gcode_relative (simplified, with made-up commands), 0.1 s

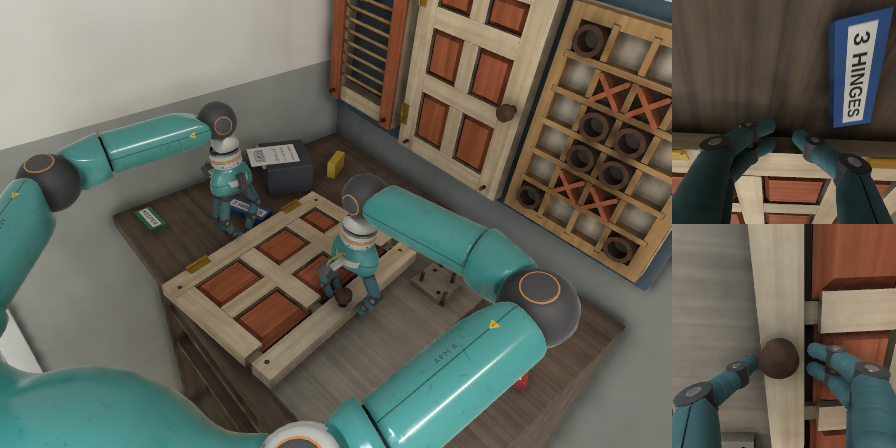R 490 -189 38, 0 4 -100, 44 90 4, 52, tips 0 -36 145, 12 33 146, -12 32 146. L 615 69 36, -9 -19 -98, 90 -44 0, 18, tips 0 18 146, 12 -17 147, -12 -17 146. Base. Camera -128 -286 742, 75 16 -65, 25 -97 6

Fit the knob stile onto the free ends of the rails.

T1 G91 G1 X-1.7 Y-0.5 Z1.0 A2.7 B-1.5 C0.0 S59.8
T1 M100 (middle) 0.0 1.3 -0.3
T2 G91 G1 X0.0 Y0.0 Z0.0 A0.0 B0.0 C0.0 S17.5
